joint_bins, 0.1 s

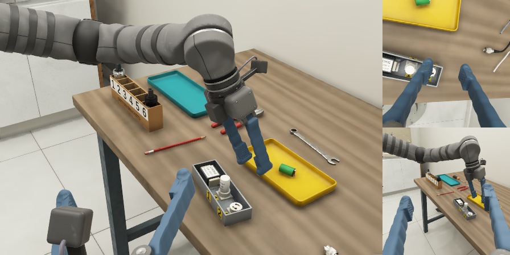R joints -12 33 36 133 -87 92 -87, 353 -243 1105, 34 94 -7, 92 -32 23, 124. L joints 67 14 -66 85 -161 106 42, 633 -17 932, 33 -17 -93, 19 -95 24, 48. Camera 308 -609 1419, 27 81 -53, 95 -32 0

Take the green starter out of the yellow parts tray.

128 128 128 128 128 128 128 255 137 120 108 111 126 122 145 99
